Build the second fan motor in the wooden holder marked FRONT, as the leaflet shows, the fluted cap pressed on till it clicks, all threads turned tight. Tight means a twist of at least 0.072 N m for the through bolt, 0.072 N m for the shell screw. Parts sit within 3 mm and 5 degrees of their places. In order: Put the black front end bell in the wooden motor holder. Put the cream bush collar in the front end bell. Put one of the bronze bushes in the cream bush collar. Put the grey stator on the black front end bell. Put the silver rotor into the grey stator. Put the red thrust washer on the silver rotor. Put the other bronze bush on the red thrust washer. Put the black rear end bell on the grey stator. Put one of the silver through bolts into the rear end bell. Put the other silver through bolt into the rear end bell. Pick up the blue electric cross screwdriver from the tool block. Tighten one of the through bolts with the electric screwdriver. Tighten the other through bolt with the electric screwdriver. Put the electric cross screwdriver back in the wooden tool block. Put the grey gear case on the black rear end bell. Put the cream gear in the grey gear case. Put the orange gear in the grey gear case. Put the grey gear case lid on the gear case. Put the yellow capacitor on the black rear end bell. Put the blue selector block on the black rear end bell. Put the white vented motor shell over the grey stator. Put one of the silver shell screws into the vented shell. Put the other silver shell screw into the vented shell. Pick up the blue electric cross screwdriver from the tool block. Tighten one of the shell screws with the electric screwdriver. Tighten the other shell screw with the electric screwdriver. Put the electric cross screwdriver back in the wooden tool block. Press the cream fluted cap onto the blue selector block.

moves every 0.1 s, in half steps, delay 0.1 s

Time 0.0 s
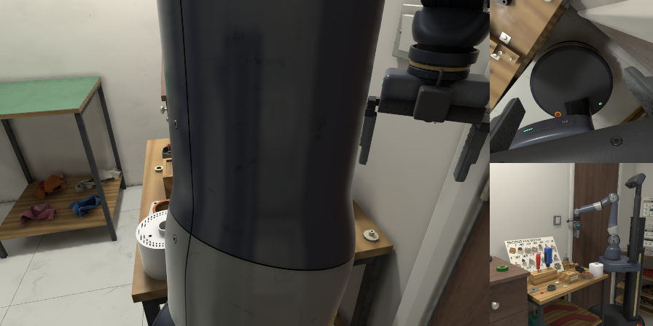C529 R559561343500600499592500461110e505471286

hold
B498502498
B492506494
B485513487
R497498497 B478519481
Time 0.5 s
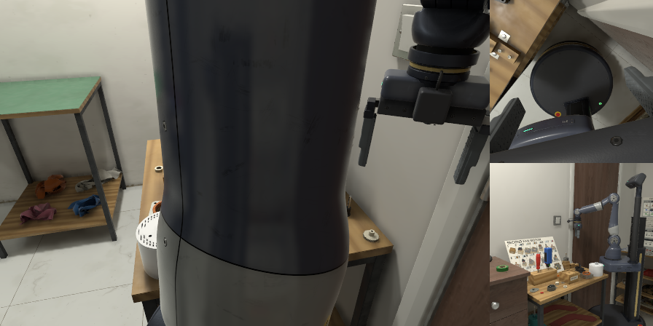C529 R558561341500600499591500460110e504471285

B471525475
B465531469
B460536464
B455539461
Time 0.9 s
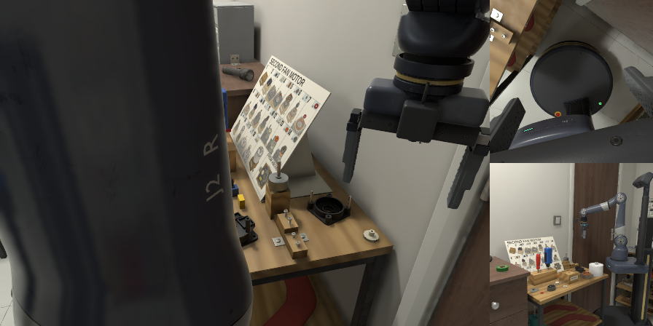C529 R547561328500600499588500452110e491471278

B452542458
B449545456
B449546455
B450545455
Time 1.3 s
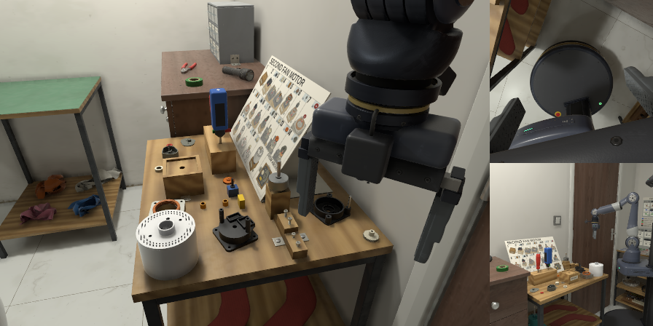C529 R528561309500600499581500441110e467471267

B450545455
B452543457
B456539461
B459537464
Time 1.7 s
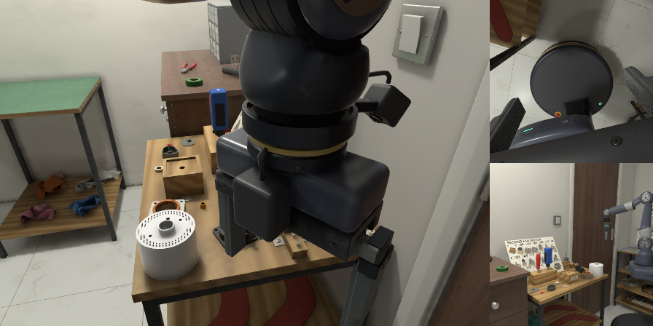C529 R508561293500600499573500431110e441471259

B464531470
B470526474
B476520479
B484514486
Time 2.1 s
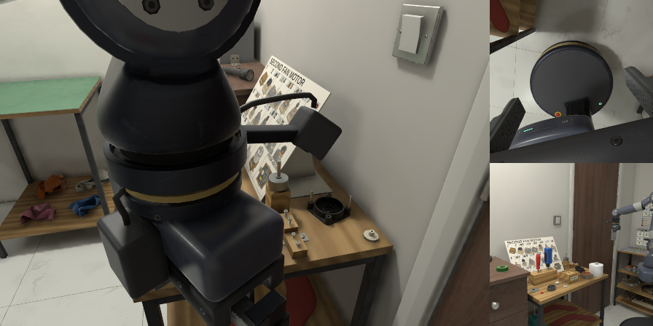C529 R492561284500600499566500425110e421471256

B492507493
B498504496
B501509494
B504518488
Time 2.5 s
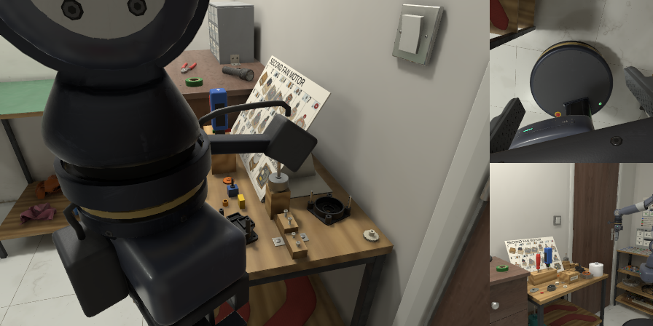C529 R489561282500600499564500423110e415471255

B506528481
B508538474
B509546469
B510552464
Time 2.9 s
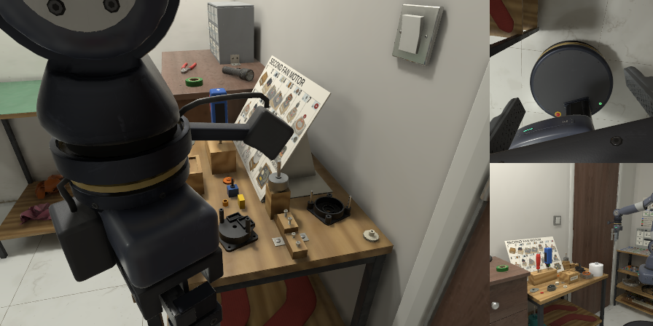C529 R485561288499600499559500419110e410471264

B512557460
B514562457
B515566455
B515567454
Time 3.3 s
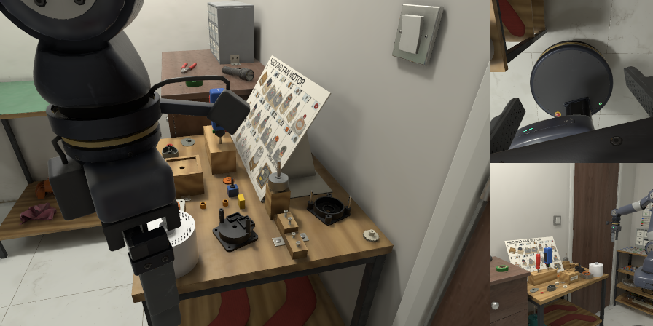C529 R478561300499600499549500413110e401471285

B514567453
B514566454
B514564456
B513559459
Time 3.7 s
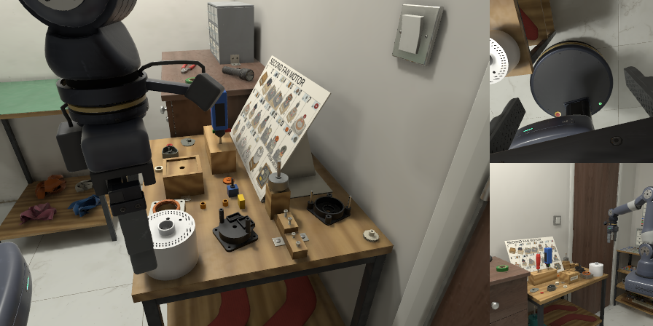C529 R471561315499600499537500407110e394471310

B511553463
B509545469
B507537475
B505528480
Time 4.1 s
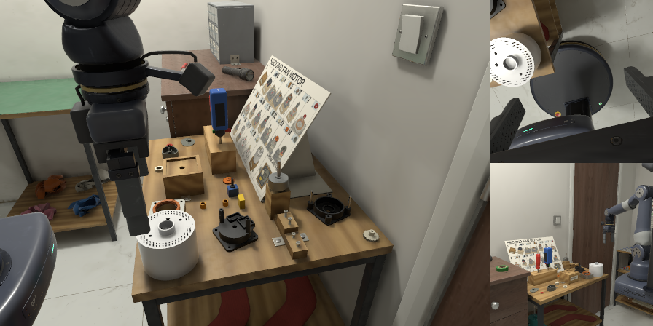C529 R468561327499600499527499404110e391471332

B504519486
B502510493
hold
hold
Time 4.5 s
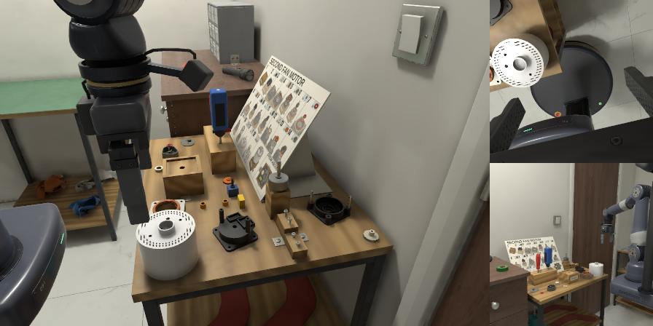C529 R468561331499600499523499403110e390471340

hold
hold
R508492506500500500469
R520488514500498500500
